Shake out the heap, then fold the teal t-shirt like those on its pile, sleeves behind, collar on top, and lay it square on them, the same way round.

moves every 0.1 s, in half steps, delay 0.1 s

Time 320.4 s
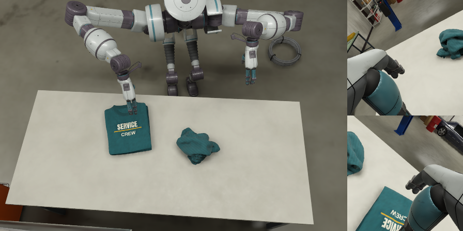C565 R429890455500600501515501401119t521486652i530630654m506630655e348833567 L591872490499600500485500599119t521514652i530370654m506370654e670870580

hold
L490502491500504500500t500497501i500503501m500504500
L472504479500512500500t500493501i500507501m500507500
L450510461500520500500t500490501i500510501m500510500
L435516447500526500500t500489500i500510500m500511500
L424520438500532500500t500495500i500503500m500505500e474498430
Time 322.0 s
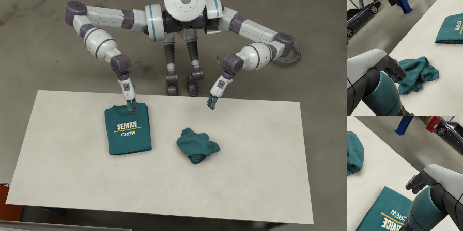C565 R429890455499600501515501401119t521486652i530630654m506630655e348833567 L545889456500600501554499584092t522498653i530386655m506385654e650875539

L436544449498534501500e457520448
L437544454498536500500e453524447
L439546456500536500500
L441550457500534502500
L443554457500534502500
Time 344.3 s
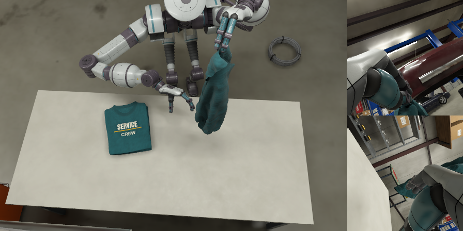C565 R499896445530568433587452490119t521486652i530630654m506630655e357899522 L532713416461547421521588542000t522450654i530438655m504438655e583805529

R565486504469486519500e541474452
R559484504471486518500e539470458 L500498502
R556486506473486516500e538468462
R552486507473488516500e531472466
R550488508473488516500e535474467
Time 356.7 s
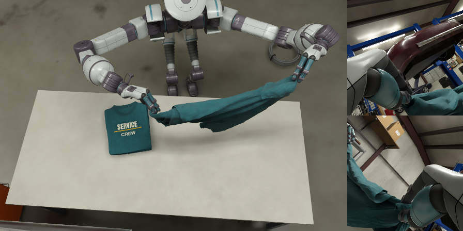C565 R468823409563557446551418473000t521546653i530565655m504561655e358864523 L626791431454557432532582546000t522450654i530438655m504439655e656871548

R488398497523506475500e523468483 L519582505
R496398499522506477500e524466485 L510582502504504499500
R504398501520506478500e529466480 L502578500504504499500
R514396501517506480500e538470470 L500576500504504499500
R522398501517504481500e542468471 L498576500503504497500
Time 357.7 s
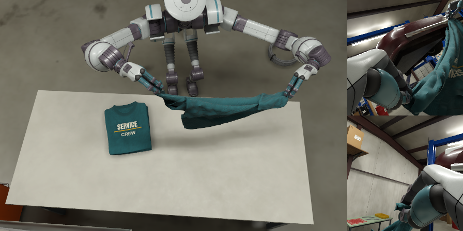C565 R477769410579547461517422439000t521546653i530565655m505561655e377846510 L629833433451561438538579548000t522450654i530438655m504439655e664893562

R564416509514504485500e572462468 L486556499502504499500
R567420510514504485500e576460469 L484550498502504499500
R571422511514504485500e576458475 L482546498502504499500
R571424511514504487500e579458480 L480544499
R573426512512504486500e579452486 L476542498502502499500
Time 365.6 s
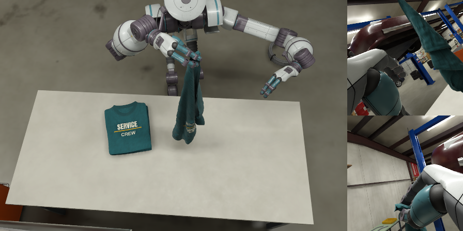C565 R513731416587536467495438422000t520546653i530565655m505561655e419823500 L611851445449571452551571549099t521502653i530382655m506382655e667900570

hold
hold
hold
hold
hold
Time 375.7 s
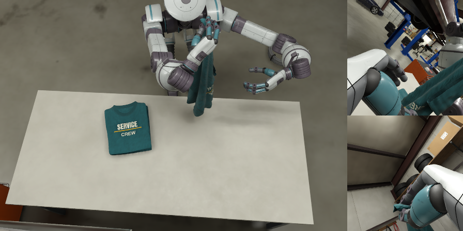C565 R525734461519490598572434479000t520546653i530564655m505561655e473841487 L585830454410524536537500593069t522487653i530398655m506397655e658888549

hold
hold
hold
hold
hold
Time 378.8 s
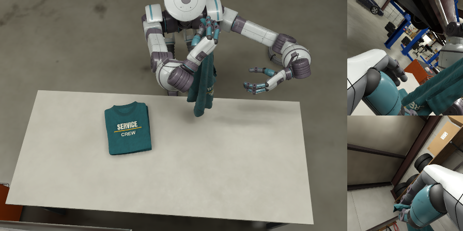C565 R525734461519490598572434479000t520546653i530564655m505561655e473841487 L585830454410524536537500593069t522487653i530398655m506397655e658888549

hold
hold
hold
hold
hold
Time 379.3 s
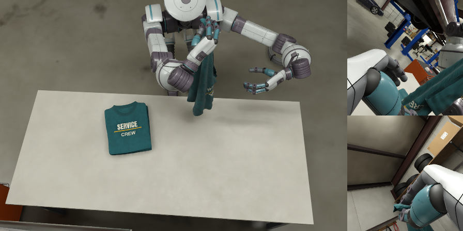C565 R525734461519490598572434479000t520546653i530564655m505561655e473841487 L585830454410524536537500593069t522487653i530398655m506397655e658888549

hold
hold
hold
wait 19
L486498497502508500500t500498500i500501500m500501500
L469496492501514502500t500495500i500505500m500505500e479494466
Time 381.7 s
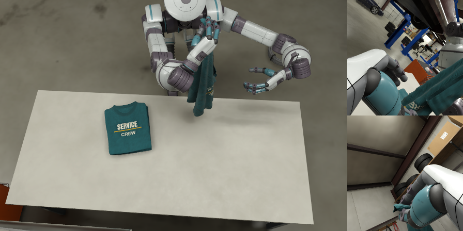C565 R525734461519490598572434479000t520546653i530564655m505561655e473841487 L585830454410524536537500593069t522487653i530398655m506397655e658888549

L447494489503524505500m500505500e464492444
L435494486503530505500t500495500i500505500m500505500
L431494487503534505500t500496500i500504500m500504500
L433496488505534505500t500496500e428514415
L438498491505534505500t500495500i500504500m500502500e425514418
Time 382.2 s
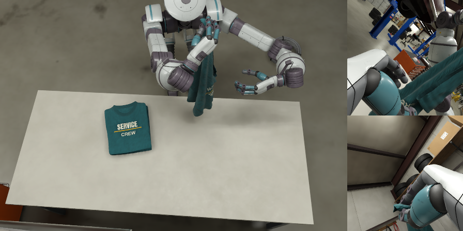C565 R525734461519490598572434479000t520546653i530564655m505561655e473841487 L572828453419521555556500583057t522481653i530404655m506404655e648887535

L440500492505534505500t499500500i500501500
L441498498503532505500t500499500i500502500m500501500e429508435
L441500504503528505500t500501500i500499500e433520445
L446506518501516502500e462524468
L450508535
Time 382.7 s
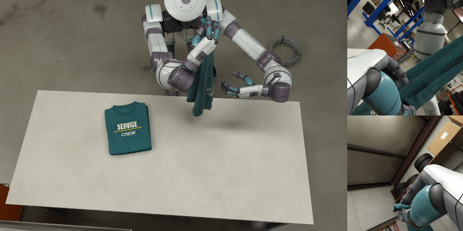C565 R525734461519490598572434479000t520546653i530564655m505561655e473841487 L557828453437515576577500564051t522478653i530407655m506406655e630891517

L459508550
L464508555e513540514
L473508545e502542507
L480508530e499534504
L490504514
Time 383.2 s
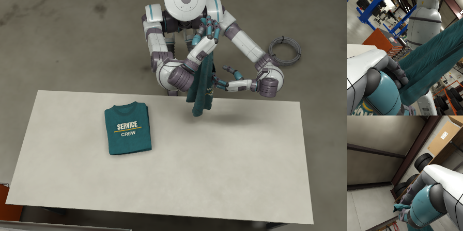C565 R526734462519490598572434479000t520546653i530564655m505561655e473841487 L547830464438515577578500562052t522479653i530406655m506406655e631900519

hold
hold
hold
hold
hold
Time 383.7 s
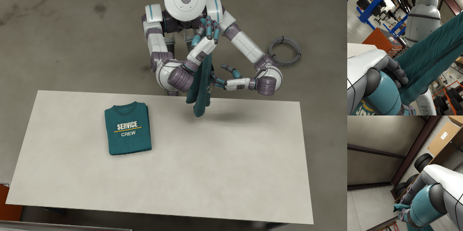C565 R525734461519490598572434479000t520546653i530564655m505561655e473841487 L546830466438515577578500562052t522479653i530406655m506406655e631902519

hold
hold
L500500500
hold
hold
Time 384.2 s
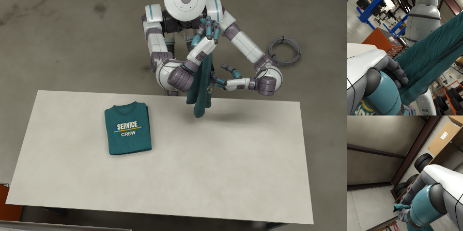C565 R525734461519490598572434479000t520546653i530564655m505561655e473841487 L546830466438515577578500562052t522479653i530406655m506406655e631902519

hold
hold
hold
hold
hold
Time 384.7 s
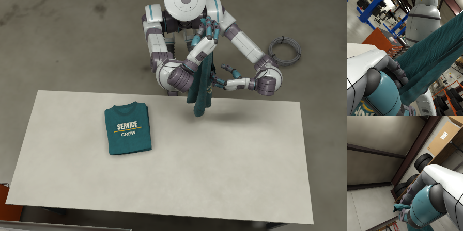C565 R525734461519490598572434479000t520546653i530564655m505561655e473841487 L546830466438515577578500562052t522479653i530406655m506406655e631902519

hold
hold
hold
hold
hold
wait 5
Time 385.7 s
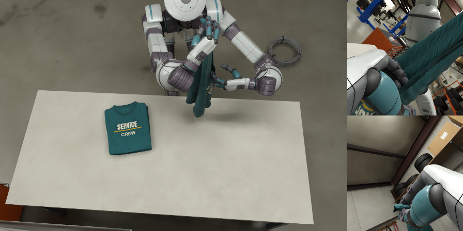C565 R525734461519490598572434479000t520546653i530564655m505561655e473841487 L546830466438515577578500562052t522479653i530406655m506406655e631902519

hold
hold
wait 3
L498500510t500498500i500503500m500503500
L498500518t500495500i500505500m500505500
L499500522i500505500m500505500
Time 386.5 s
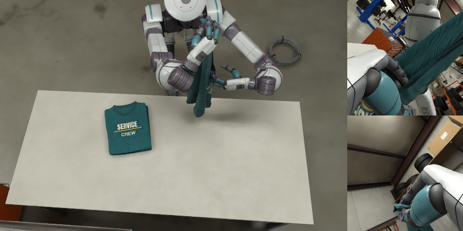C565 R525734461519490598572434479000t520546653i530564655m505561655e473841487 L546830467438515577578500562050t522478653i530407655m506408655e631902519

L499500520t500496500i500505500m500506500
L499500512t500496500i500505500m500505500
L499500506i500505500m500506500
Lt500496500i500505500m500506500
Lt500496500i500505500m500506500
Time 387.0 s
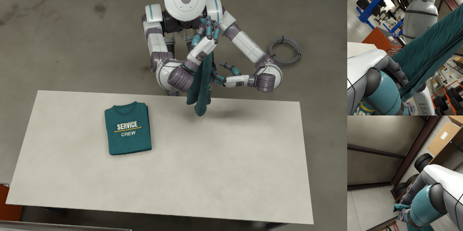C565 R525734462519490598572434479000t520546653i530564655m505561655e473841487 L546830470438515577578500562036t522472653i530415655m506415655e633903521

Lt500496500i500505500m500506500
Lt499496500i500505500m500506500
Lt499496500i500505500m500506500
Lt500496500i500505500m500506500
Lt500495500i500505500m500506500
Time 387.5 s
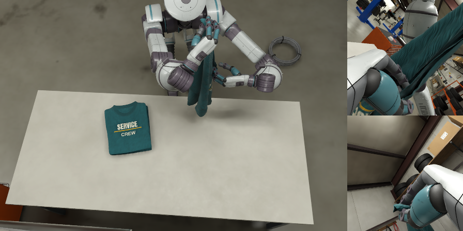C565 R525734461519490598572434479000t520546653i530564655m505561655e473841487 L545830470438515577578500562022t521466653i530422655m506425655e633903521

Lt500495500i500506500m500506500
Lt500495500i500506500m500506500
Lt500495500i500506500m500506500
Lt500495500i500506500m500506500
Lt500495500i500506500m500505499
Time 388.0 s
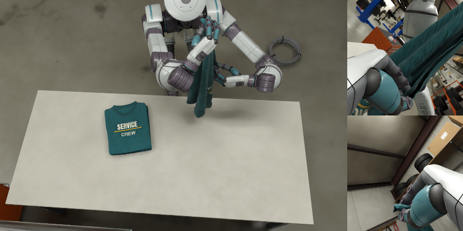C565 R525734461519490598572434479000t520546653i530564655m505561655e473841487 L545830470438515577578500562006t522459653i530431655m506434655e633903521

Lt500495500i500507499
Lt500495500
Lt500494500
Lt500493499
Lt501488496i500509497m500504498
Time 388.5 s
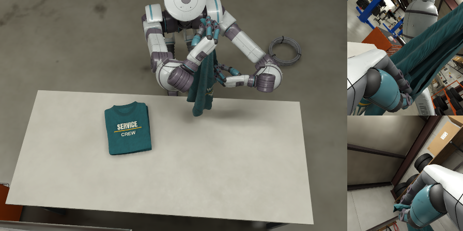C565 R525734461519490598572434479000t520546653i530564655m505561655e473841487 L545830470438515577578500562000t521454654i530436655m506439655e633903521

Lt502476491i499518493m501508496
Lt504466485i498525489m501511494
hold
hold
hold
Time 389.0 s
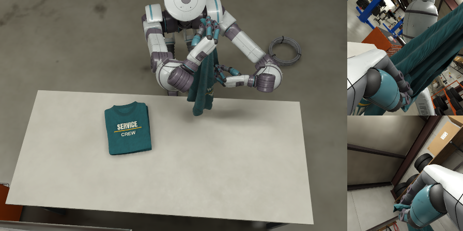C565 R525734461519490598572434479000t520546653i530564655m505561655e473841487 L545830470438515577578500562000t520451653i530441654m506442653e633903521

Lm501508496
hold
hold
hold
hold
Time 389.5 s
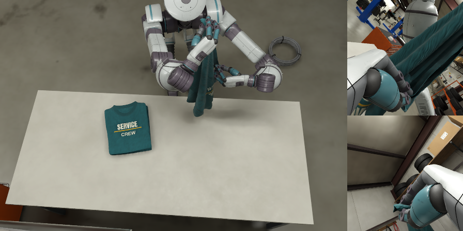C565 R525734461519490598572434479000t520546653i530564655m505561655e473841487 L545830470438515577578500562000t519451653i530441654m507442653e633903521

hold
R494500501500508502500e480512491 L514496501497496497500
R488502499497516503500e463518485 L530490503491490494500
R478504497494524507500 L546482505483484492500
R476504498491530510500 L554478505480482489500
R472506497491534512500 L559474504479480487500e539460534
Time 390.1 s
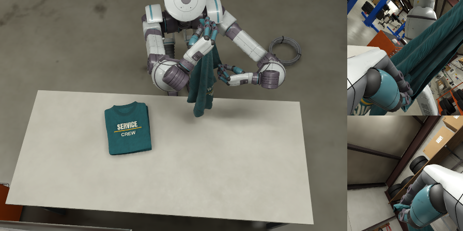C565 R524734461525491596572435475000t520546653i530564655m505561655e467844485 L549829470435519574575500566000t520451653i530441654m507442653e636901524

R470508497491536510500 L557472502479480487500e537458534
R468510494489536510500 L554472499479480487500e532458530
R468512494489534510500 L550472496479480487500e526462527
R468510494491534510500 L545468494478480488500e524460527
R468512494491534510500 L540468495478480488500e521462524
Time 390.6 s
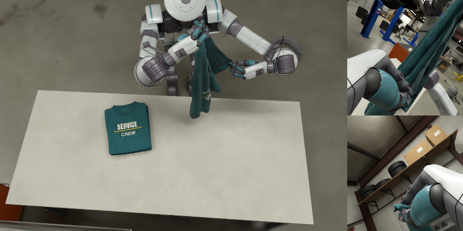C565 R518737460555504583567439458000t520546653i530564655m505561655e449849482 L565823469427541554562507578000t520451653i530440654m507442653e645891532

R466510496491534512500 L534464494479480487500e516462520
R466512494491534512500 L529464491481480487500
R463512493489534510500 L524462487481480487500
R463514491489534510500 L522462485478478488500
R461516490491534510500 L521456480478478488500
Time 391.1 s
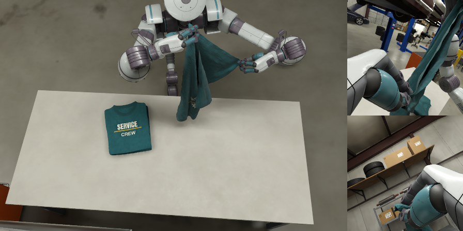C565 R511741457576516563558441444000t520546653i530565655m505561655e430851483 L573815466424557532549516586000t520451653i530440654m507442653e649881536

R459518490491534512500 L520452478478480488500
R457518490491534512500e420498526 L516448475479480487500
R456520487491534512500 L515446471479478487500
R456520487491534510500 L516446469479478487500
R458522486489534510500 L514446468478480488500e493456504
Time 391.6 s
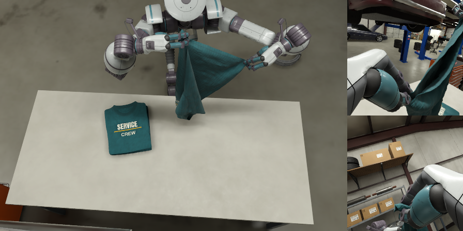C565 R501747453589527536545442432000t520546653i530565655m505561655e410852488 L578803459427568507535528589000t520451653i530440654m507442653e648870537

R460524486489534512500 L514448468478480488500
R463524485491534512500 L511448470478478488500
R464520489491534512500 L507448471478478488500
R466522490491534510500e440494535 L502452474479478487500
R469522490491534510500e441494537 L498456475479478487500
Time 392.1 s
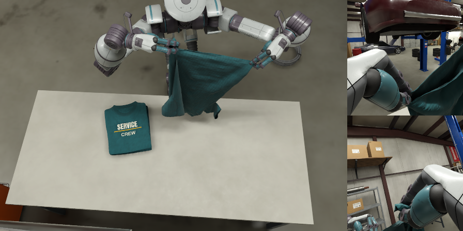C565 R493753448593537509531440426000t520546653i530565655m505561655e394853496 L581791450435574484524540588000t520451653i530440654m507442653e645860537

R471524491491534512500 L496456474476478488500
R473526491491534512500 L493460471478480488500
R476524490491534512500 L490460473478480488500
R476526488491534512500 L486460474479478487500
R478526490491534512500 L484460473479478487500
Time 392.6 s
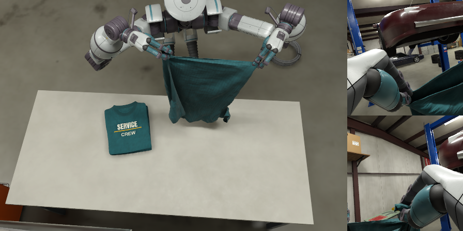C565 R484760444586545475512435425000t520546653i530565655m505561655e381852504 L581779442450575457513556582000t520451653i530440654m507442653e642852537

R479526493491534512500 L479460474478480488500
R480526491491534510500e473492526 L479464474478480488500
R486522490494528509500 L482472479482484489500
R489514495494518507500 L487480485487488493500e494484501
R496508499497510503500 L494490492493494496500
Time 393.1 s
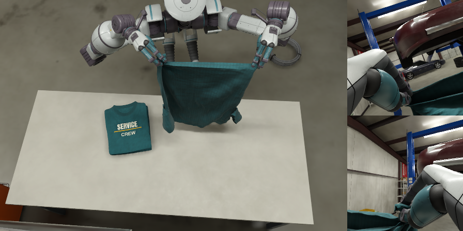C565 R478767440571549449497430428000t520546653i530565655m505561655e374851511 L577769434467570437506568573000t520451653i530440654m507442653e638846535

R499504498500504502500
hold
hold
hold
hold
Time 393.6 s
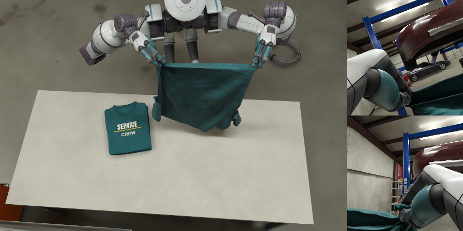C565 R478768439567550445495429429000t520546653i530565655m505561655e374851511 L576768433470569434505571571000t520451653i530440654m507442653e638845536

hold
hold
hold
hold
hold
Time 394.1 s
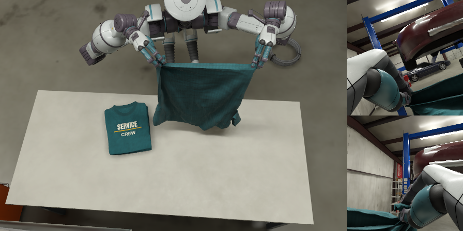C565 R478768439567550446495429429000t520546653i530565655m505561655e374851511 L576768433469568434505571571000t520451653i530440654m507442653e638845536

hold
hold
hold
hold
hold
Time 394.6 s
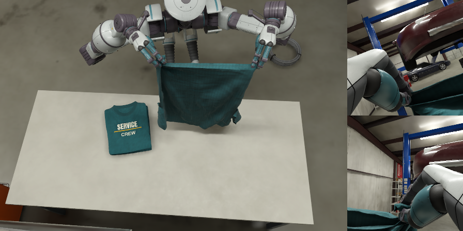C565 R478768439567550446495429429000t520546653i530565655m505561655e374851511 L576768433469569434505571571000t520451653i530440654m507442653e638845536

hold
hold
hold
hold
hold
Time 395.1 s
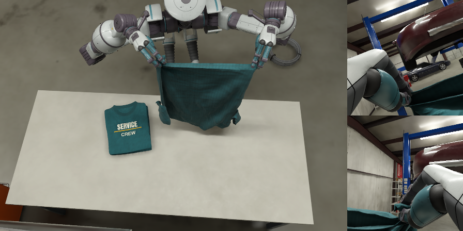C565 R478768439567550446495429429000t520546653i530565655m505561655e374851511 L576768433469569434505571571000t520451653i530440654m507442653e638845536

hold
hold
hold
hold
hold
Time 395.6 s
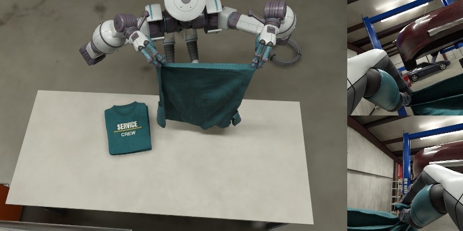C565 R478768439567550446495429429000t520546653i530565655m505561655e374851511 L576768433469569434505571571000t520451653i530440654m507442653e638845536

hold
hold
hold
hold
hold
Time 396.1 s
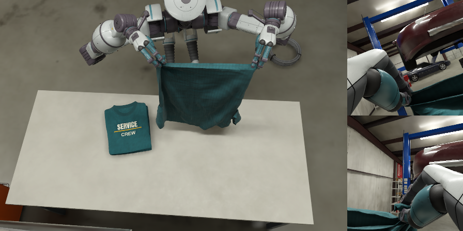C565 R478768439567550446495429429000t520546653i530565655m505561655e374851511 L576768433469569434505571571000t520451653i530440654m507442653e638845536

hold
hold
hold
hold
hold
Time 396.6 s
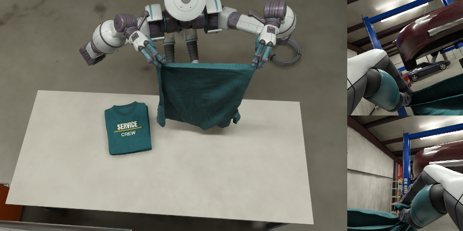C565 R478768439567550446495429429000t520546653i530565655m505561655e374851511 L576768433469569434505571571000t520451653i530440654m507442653e638845536

hold
hold
hold
hold
hold
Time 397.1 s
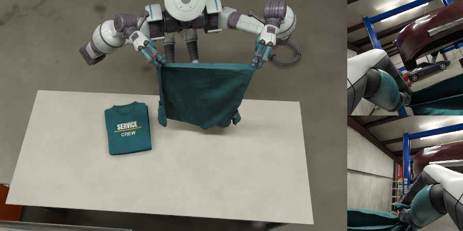C565 R478768439567550446495429429000t520546653i530565655m505561655e374851511 L576768433469569434505571571000t520451653i530440654m507442653e638845536

hold
hold
hold
hold
hold
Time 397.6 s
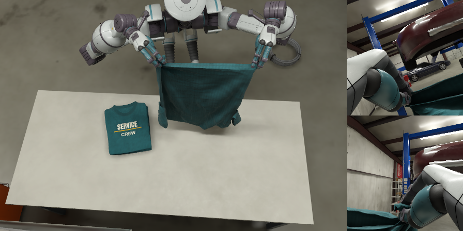C565 R478768439567550446495429429000t520546653i530565655m505561655e374851511 L576768433469569434505571571000t520451653i530440654m507442653e638845536

hold
hold
hold
hold
hold
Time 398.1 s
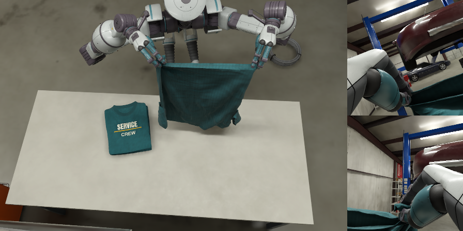C565 R478768439567550446495429429000t520546653i530565655m505561655e374851511 L576768433469569434505571571000t520451653i530440654m507442653e638845536

hold
hold
hold
hold
hold
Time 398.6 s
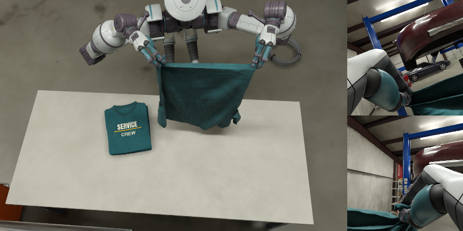C565 R478768439567550446495429429000t520546653i530565655m505561655e374851511 L576768433469569434505571571000t520451653i530440654m507442653e638845536

hold
hold
hold
hold
hold
hold
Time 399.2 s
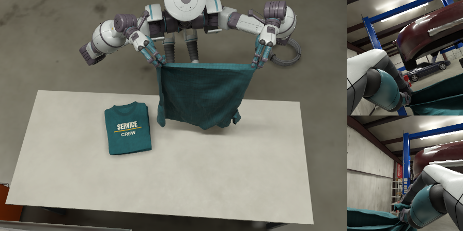C565 R478768439567550446495429429000t520546653i530565655m505561655e374851511 L576768433469569434505571571000t520451653i530440654m507442653e638845536

hold
hold
hold
hold
hold
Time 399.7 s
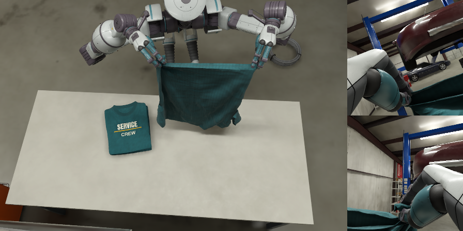C565 R478768439567550446495429429000t520546653i530565655m505561655e374851511 L576768433469569434505571571000t520451653i530440654m507442653e638845536

hold
hold
hold
hold
hold
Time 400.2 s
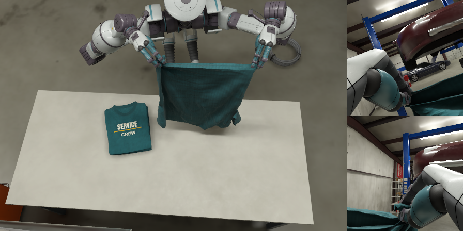C565 R478768439567550446495429429000t520546653i530565655m505561655e374851511 L576768433469569434505571571000t520451653i530440654m507442653e638845536

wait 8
R500500502 L500500502500498500500
R501500502 L501500504 B501501498
R503498505 L504498509 B503502497
R504498507500498502500 L507500512500498500500 B505504495
R506500508500496502500 L509500515 B506505494
R508502508500496500500 L510502519500496500500 B507505492
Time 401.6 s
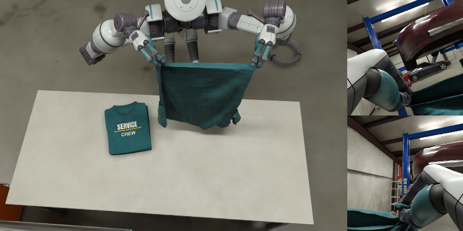C565 R477768440567550445495429430000t520546653i530565655m505561655e374850511 L576768434470568434505571571000t520451653i530440654m507442653e639845535

R508500510500496500500 L508500525500496500500 B508506491
R505498512500496500500 L507498529500496500500 B509507490
R507498512500496500500 L509498531500496500500 B510508488
R513500515502496500500 L515500532500494500500 B511509487
R513500515502494500500 L515500532 B512509487
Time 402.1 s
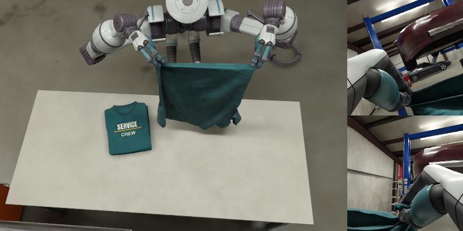C565 R477768440567550445495429430000t520546653i530565655m505561655e374851512 L576768433470568434505571571000t520451653i530440654m507442653e643846530

R512500517500494500500 L516500535500494500500 B512510486
R512500517500494500500 L513500538500494500500e519494525 B513510485
R512500519500494500500 L513500540500494498500 B513511484
R514498520500494500500 L514498543500494500500 B514510485
R514500518500494500500 L515500541500494500500 B514511485
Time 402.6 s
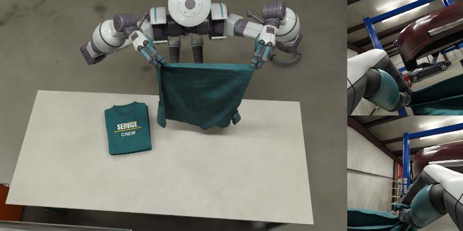C565 R477768440567550445495429429000t520546653i530565655m505561655e374851512 L575768433470568433505571570000t520451653i530440654m507442653e649846522

R514500518500494502500 L515500541502494500500 B514511484
R512500517500494502500 L515500539502494499500 B514511484
R512498519500494500500 L515498539500494500500 B513510485
R510498519500494500500 L513498538500494500500 B513510486
R512500517500494500500 L512500536 B512509486
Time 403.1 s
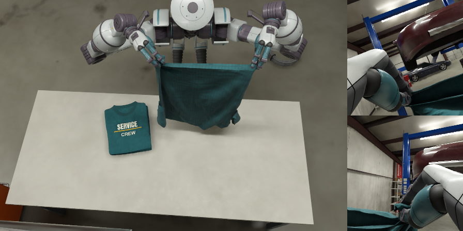C565 R477768439567550445495429430000t520546653i530565655m505561655e375851513 L575768433470568434505571571000t520451653i530440654m507442653e654846512

R512498517500494500500 L512500534500496498500e515494522 B512509486
R509500513e497498505 L511500531500494500500 B511509487
R507498514500496500500e497498505 L511498531500494500500 B510508489
R509498515500496500500e497500503 L510498527 B509507490
R507500512500496500500 L509500523500498500500 B508506491
